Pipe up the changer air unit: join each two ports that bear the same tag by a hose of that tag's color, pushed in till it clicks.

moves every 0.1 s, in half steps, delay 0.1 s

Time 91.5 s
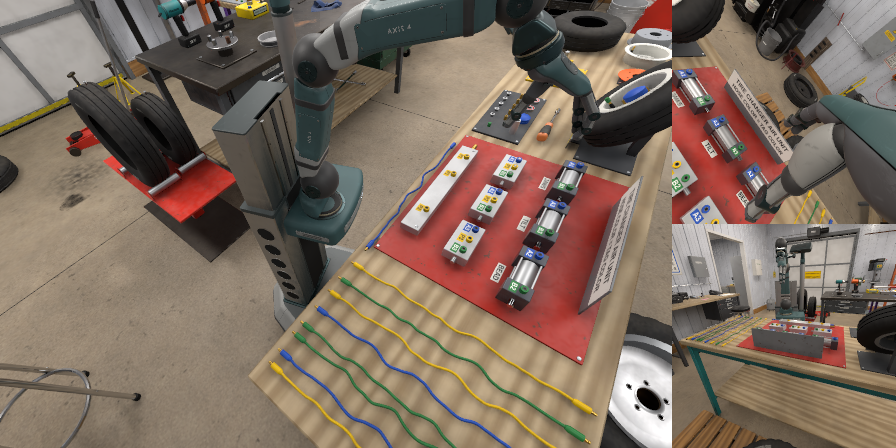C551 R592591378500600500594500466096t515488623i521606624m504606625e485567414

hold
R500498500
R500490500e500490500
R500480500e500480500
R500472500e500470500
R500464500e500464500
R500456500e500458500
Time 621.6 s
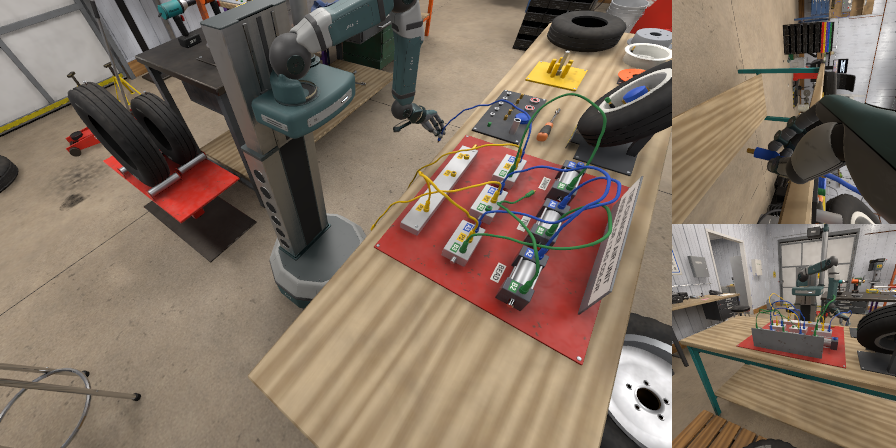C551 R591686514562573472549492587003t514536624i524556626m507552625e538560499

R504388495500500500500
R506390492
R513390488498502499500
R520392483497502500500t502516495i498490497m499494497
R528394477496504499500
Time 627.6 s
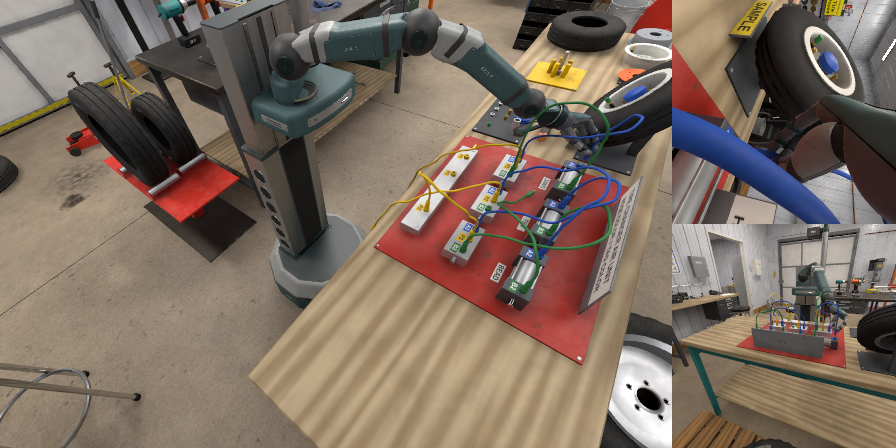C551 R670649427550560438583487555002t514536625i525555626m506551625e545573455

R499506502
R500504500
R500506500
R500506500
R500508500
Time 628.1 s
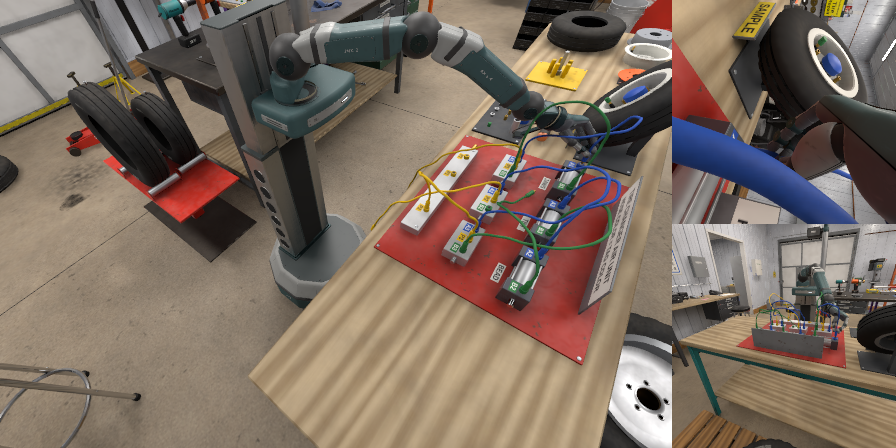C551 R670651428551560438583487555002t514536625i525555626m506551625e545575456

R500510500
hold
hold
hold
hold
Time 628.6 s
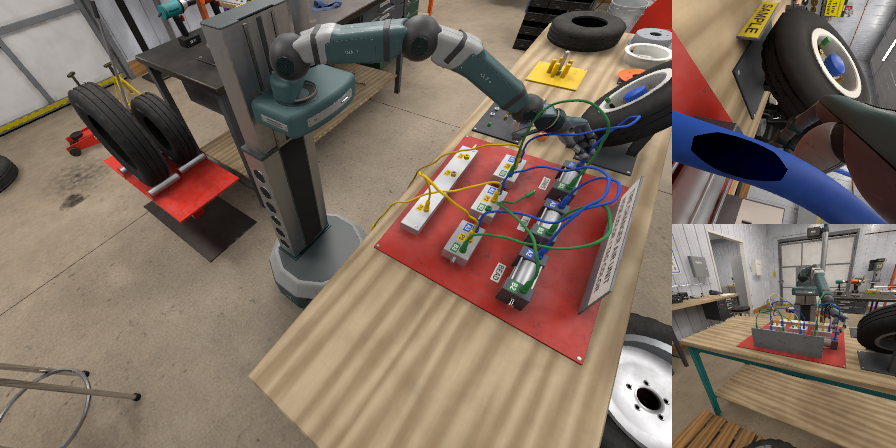C551 R670652428551560438583487555002t514536625i525555626m506551625e545577456

hold
hold
hold
hold
R500506500t503520493i496490496m499493496
R500512500t503521493i496489496m499492496
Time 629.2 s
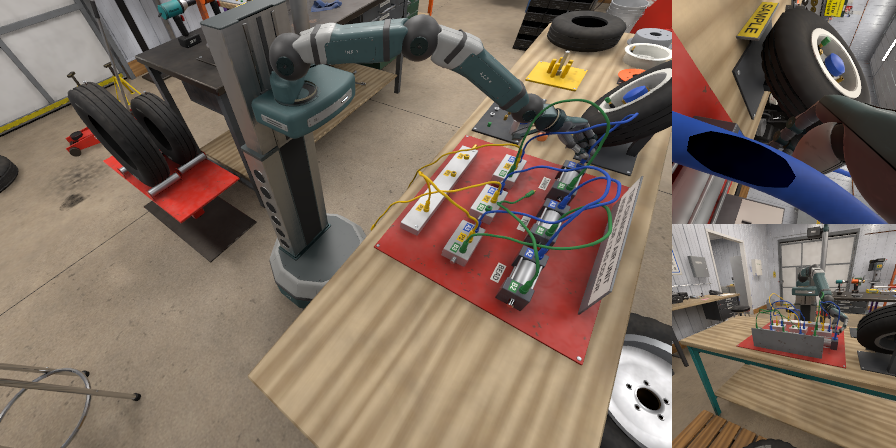C551 R670652428551560438583487555002t514536625i525555626m506551625e545577456

R498518499t503522492
R500520500i497488495
R500528500t504524490i497487494m499491495
R500532500t505527489i497485494m499489494
R500536500t506529488i497485494m500488494
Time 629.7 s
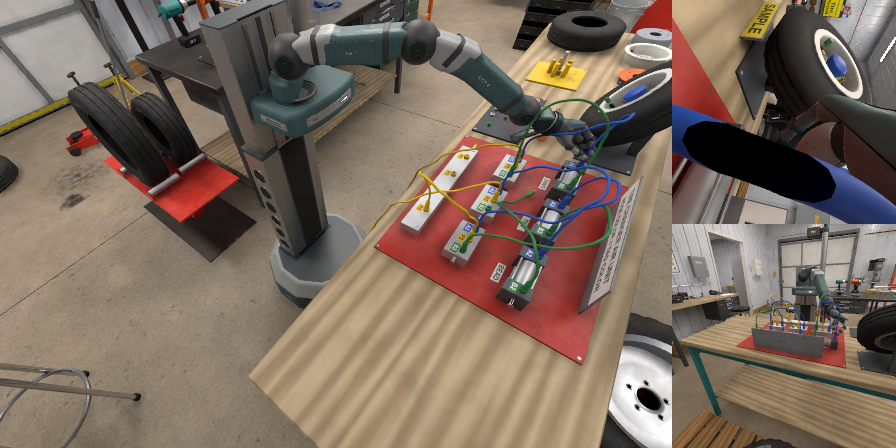C551 R670654428552559438582486555001t512536624i524555626m505551624e546579456

R501536498t507529488
hold
Rm502490495
R501532498
hold
R501530498
R501520498t508526489i496487494m501490495
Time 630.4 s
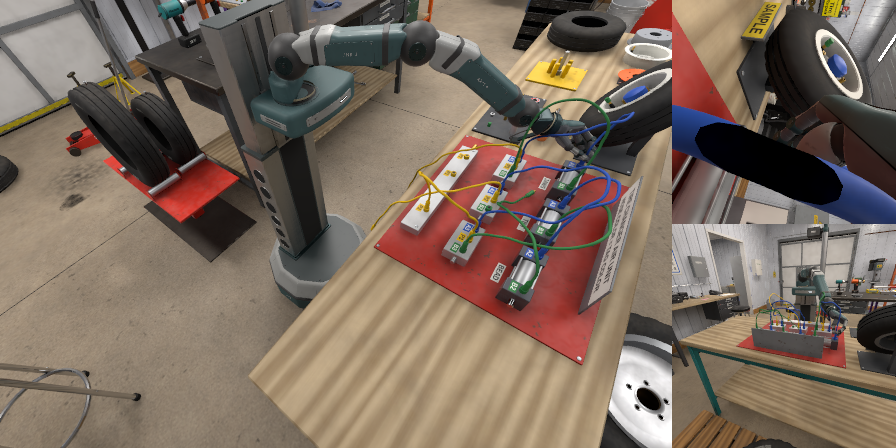C551 R670654428552559438582485555000t510537624i525554626m504550624e546580456

R501506498t507525490i496487495m501491495
R501500498t507524491
R501496498i496488495
R501496498500500500500t507523491m501492496
hold
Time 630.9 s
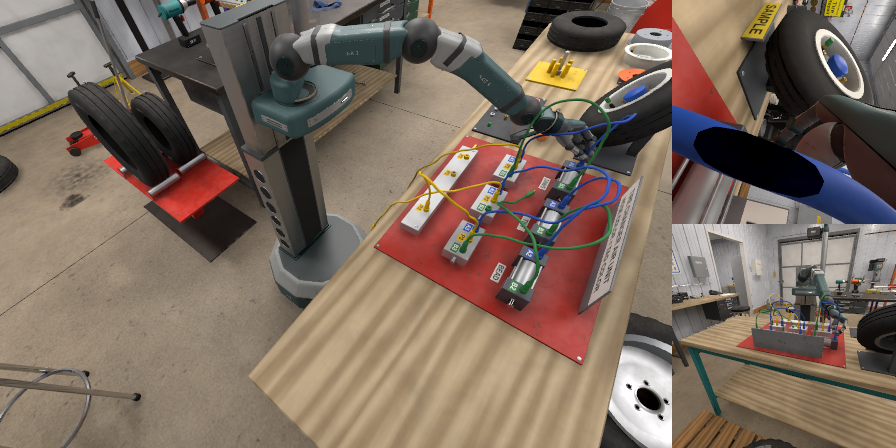C551 R670654428551560438583487555000t511537624i525554626m504550624e545578456

hold
Rt506520493i496489496m501493496
Rt505509497i498497498m501501499
Rt504496499i499508499m501511500
Rt503492500i499511500m501514501
Rt502491500i499510499m501514500
Rt501493501i499506500m501507501
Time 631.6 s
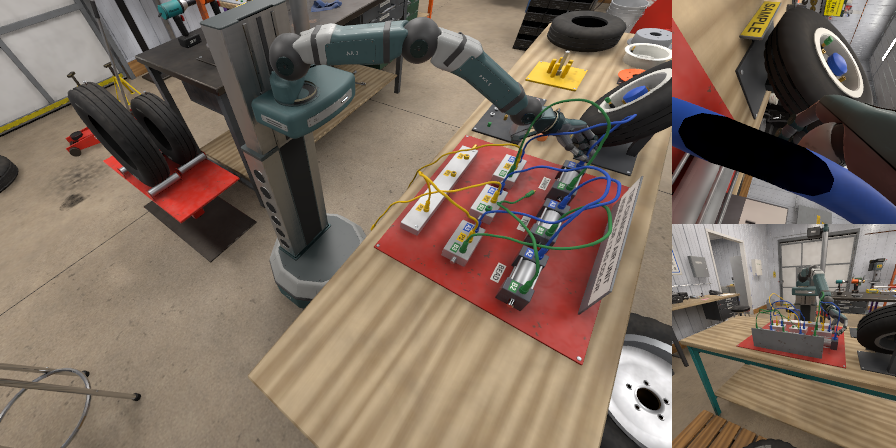C551 R670654428551560438583486555011t514533624i524561625m505559625e545578455

Rt500497500i500501500m501502500
Rt501500500m500499500
Rt500501500i500499500
hold
R496494505t500498500i500502500m500502500
R488486514500498500500
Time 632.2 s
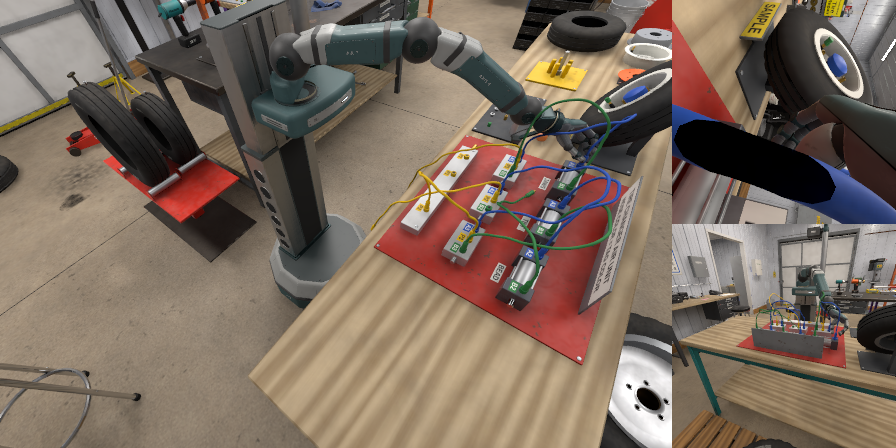C551 R670654428551560438583486555022t515528624i524565625m506566625e545578455

R481474526
R475466539500496500500
R472456555500494500500
R472448570500490503500
R469444576500490503500
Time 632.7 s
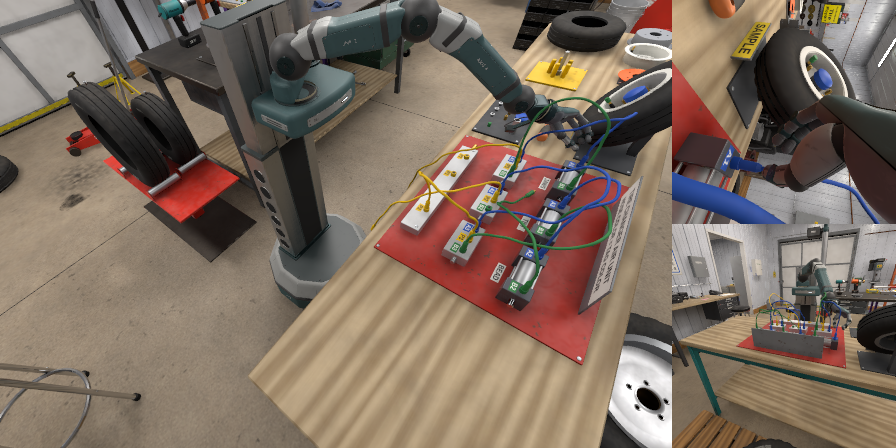C551 R665647436553560440580486558026t515526624i524568626m506568625e543565459

R462444578500490503500
R450448573500490500500
R439454569500490500500
R431458565502490501500
R428460562502490501500
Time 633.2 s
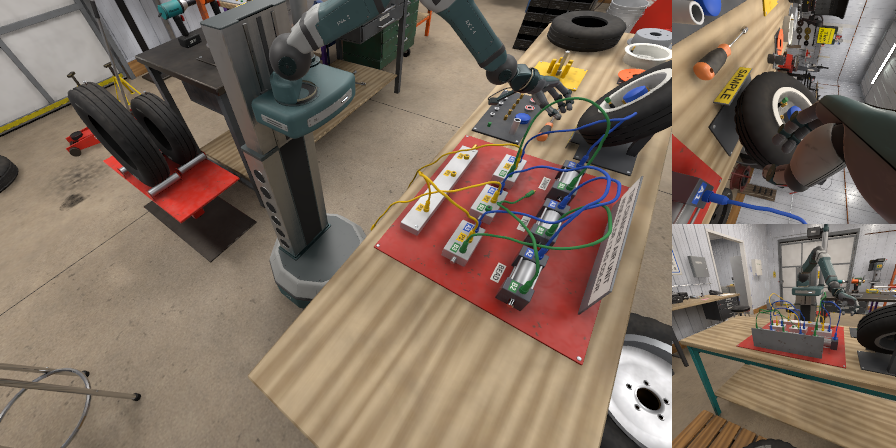C551 R653633456558560445575487565027t515526624i524568626m506568625e536544467

R429462558500490500500
R435466552500492500500
R447472544502492501500
R463480531
R477488520499496502500
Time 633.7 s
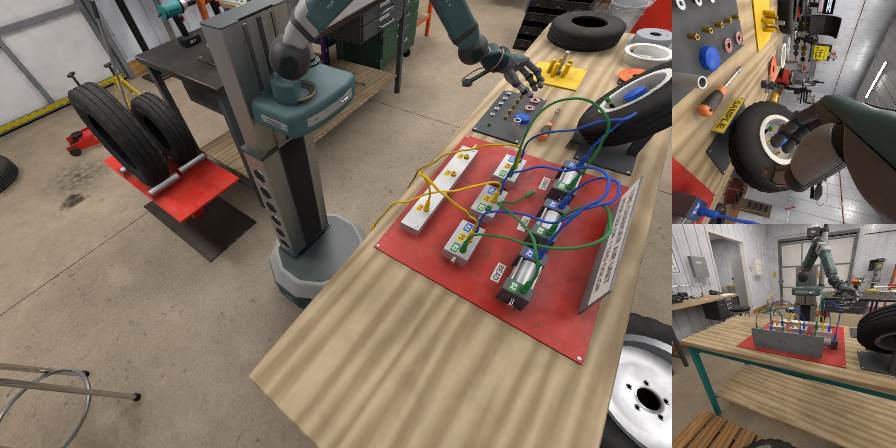C551 R636623471562561450569487571027t515526624i524568626m506568625e524528472

R491494508
R499498502500500500500
hold
hold
B496500500
